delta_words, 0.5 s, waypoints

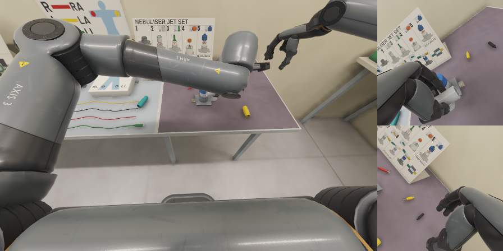R 343 264 492, 1 100 0, -29 0 96, 58, tips 17 10 123, 27 83 125, 6 84 125, -13 40 67. L 110 336 403, -1 100 1, 18 1 -98, 19, tips 16 -27 123, 25 -63 125, 6 -64 124, -13 -41 58. Base. Camera 480, 0 82 57, 100 0 0

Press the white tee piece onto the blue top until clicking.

R right 0 close 1t499499500i500500500m500501500r500500500 L left 25 up 44 away 82 cw 5 close 15t505465485i498521492m500516493r500500500 B500500500
